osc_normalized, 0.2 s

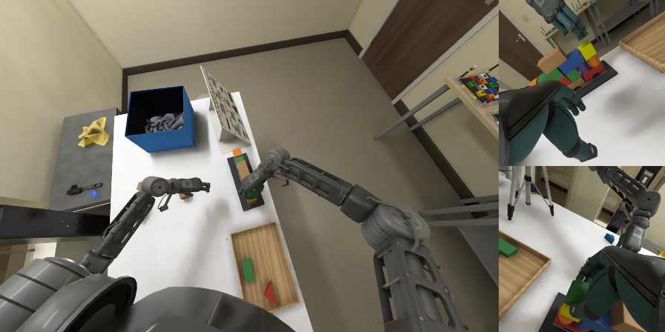R 362 47 181, -17 -12 -98, -58 81 0, 38, tips 15 19 124, 24 72 125, 7 72 126, -10 43 55. L 308 298 115, 0 -1 -100, -60 80 -1, 62, tips 15 -8 125, 24 -85 126, 7 -85 126, -10 -40 66. Base. Head 17 69. Camera 214 17 903, 35 11 -93, 30 -95 0

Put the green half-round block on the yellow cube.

[0.041, 0.020, -0.023, 0.000, 0.000, 0.000, 0.53, 0.001, 0.015, -0.006, 0.000, -0.009, -0.003, -0.003, -0.009, -0.003, 0.000, 0.000, 0.000, 0.000, 0.000, 0.000, 0.000, 0.000, 0.000, -0.28, 0.000, 0.000, 0.000, 0.000, 0.000, 0.000, 0.000, 0.000, 0.000, 0.000, 0.000, 0.000, 0.000, 0.000, 0.000, 0.000, 0.000]
